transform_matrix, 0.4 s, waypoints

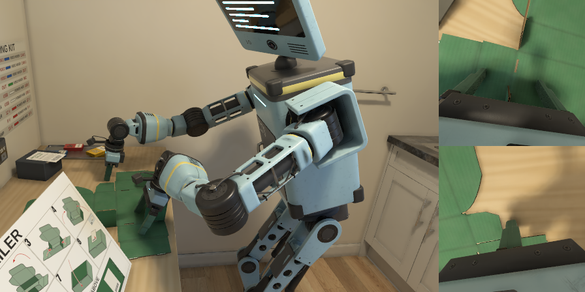R 672 -137 14, 21 4 -98, 23 -97 1, 0. L 508 145 18, 45 11 -89, 24 -97 0, 106. Base. Camera 398 982 599, -13 -93 -36, -99 10 9
right matrix: 0.949 0.231 0.213 0.672 0.228 -0.973 0.040 -0.137 0.217 0.011 -0.976 0.014; gripper: 0.000
left matrix: 0.861 0.242 0.447 0.508 0.216 -0.970 0.109 0.145 0.460 0.003 -0.888 0.018; gripper: 0.106
base: 0.000 0.000 0.000

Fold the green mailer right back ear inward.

right matrix: 0.950 0.231 0.212 0.674 0.228 -0.973 0.040 -0.134 0.215 0.010 -0.976 0.012
left matrix: 0.855 0.245 0.457 0.507 0.221 -0.969 0.107 0.146 0.470 0.009 -0.883 -0.001
